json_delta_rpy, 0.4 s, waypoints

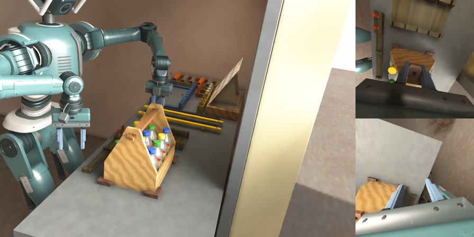R 306 -317 1005, 0 0 -100, -87 -49 0, 56. L 454 152 992, 1 0 -100, 100 0 1, 28. Base. Camera 801 -1150 1539, -17 90 -40, 96 24 12

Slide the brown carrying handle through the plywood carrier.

{"right": {"position": {"x": -0.1, "y": 0.7, "z": 0.6}}, "left": {"position": {"x": 0.3, "y": -2.9, "z": 0.6}, "rotation": {"roll": 0.2, "pitch": 0.3, "yaw": -0.2}, "grip": 0.00}, "base": {"forward": 0.1, "left": 0.0, "turn_left": 0.0}}
